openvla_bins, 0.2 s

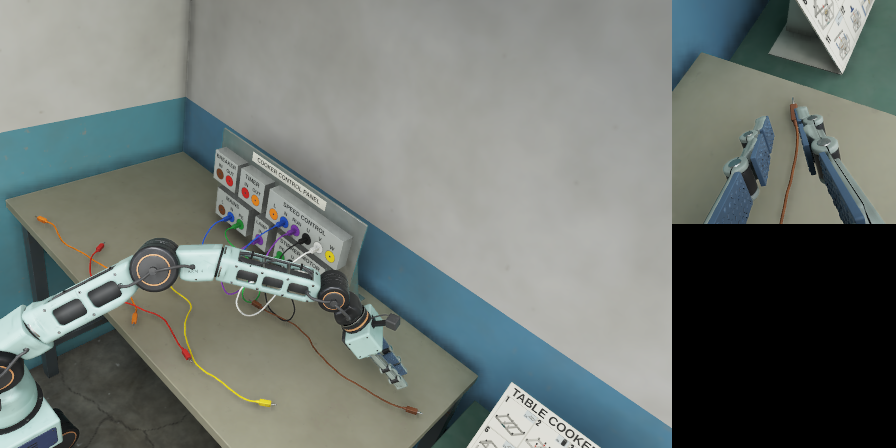R 142 342 1269, 53 73 44, -9 56 -83, 26. Base. Camera 1072, 20 -80 -57

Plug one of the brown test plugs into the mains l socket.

137 137 126 128 130 128 49 128 128 128
